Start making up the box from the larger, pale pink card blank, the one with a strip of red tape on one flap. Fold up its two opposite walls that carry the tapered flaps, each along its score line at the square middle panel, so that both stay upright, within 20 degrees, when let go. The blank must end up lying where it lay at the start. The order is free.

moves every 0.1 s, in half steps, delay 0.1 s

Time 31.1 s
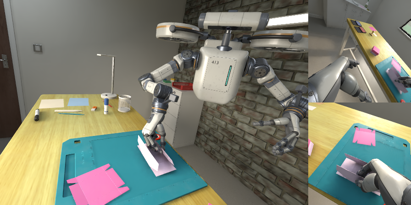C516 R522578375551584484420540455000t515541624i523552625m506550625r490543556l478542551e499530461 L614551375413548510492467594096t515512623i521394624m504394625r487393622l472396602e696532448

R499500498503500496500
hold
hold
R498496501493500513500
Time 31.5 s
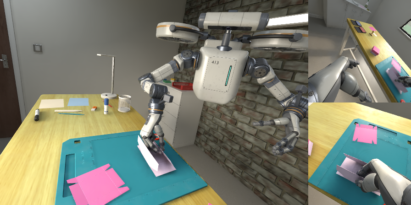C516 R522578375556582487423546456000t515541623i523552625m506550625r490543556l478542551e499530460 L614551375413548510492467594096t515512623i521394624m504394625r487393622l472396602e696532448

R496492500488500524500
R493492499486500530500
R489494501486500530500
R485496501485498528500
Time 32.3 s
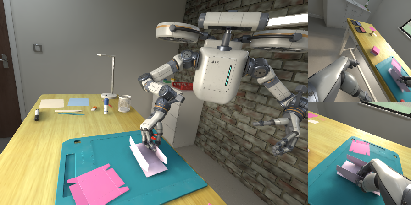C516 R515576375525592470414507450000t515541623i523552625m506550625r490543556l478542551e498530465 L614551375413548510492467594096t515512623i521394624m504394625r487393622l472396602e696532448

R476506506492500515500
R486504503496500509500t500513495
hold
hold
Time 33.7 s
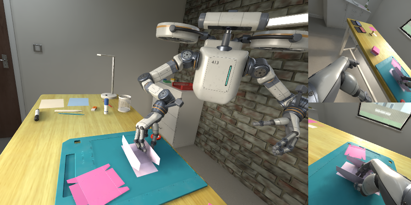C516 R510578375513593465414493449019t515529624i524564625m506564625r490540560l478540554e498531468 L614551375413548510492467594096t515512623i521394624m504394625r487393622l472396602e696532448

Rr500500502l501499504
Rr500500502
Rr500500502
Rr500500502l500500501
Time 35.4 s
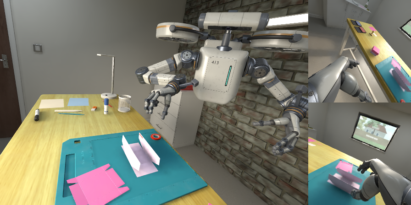C516 R515549395482584449423456454060t515509624i524584625m506584625r490540566l479539560e492523477 L614551375413548510492467594096t515512623i521394624m504394625r487393622l472396602e696532448

R505502513
hold
hold
hold
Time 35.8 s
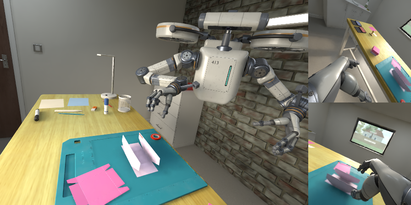C516 R516549398479582447425451455060t515509624i524584625m506584625r490540566l479539560e493524479 L614551375413548510492467594096t515512623i521394624m504394625r487393622l472396602e696532448

hold
hold
hold
hold
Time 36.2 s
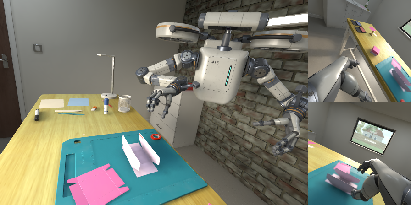C516 R516549398479582447425452455060t515509624i524584625m506584625r490540566l479539560e493524479 L614551375413548510492467594096t515512623i521394624m504394625r487393622l472396602e696532448

hold
hold
hold
hold
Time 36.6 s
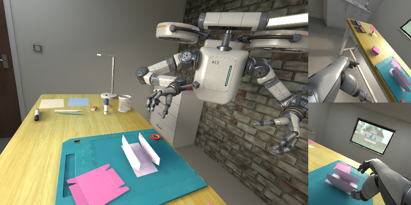C516 R516549398479582447425452455060t515509624i524584625m506584625r490540566l479539560e493524479 L614551375413548510492467594096t515512623i521394624m504394625r487393622l472396602e696532448

done
